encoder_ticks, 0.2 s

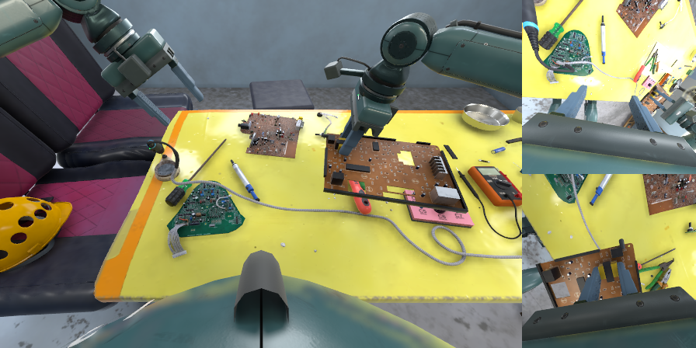R joints 94 46 -90 97 97 -83 -27, 493 -181 834, 5 16 -99, 98 -21 2, 30. L joints 94 46 -82 86 116 -81 53, 514 159 910, -1 -51 -86, 22 -84 50, 76. Torso joints 237. Base. Head 0 48. Camera 108 0 1163, 67 0 -74, 0 -100 0
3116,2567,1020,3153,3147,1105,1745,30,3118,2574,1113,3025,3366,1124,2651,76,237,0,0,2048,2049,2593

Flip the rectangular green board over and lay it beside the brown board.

3120,2569,1020,3154,3150,1096,1750,0,3118,2575,1113,3025,3366,1124,2651,76,237,0,0,2048,2048,2593
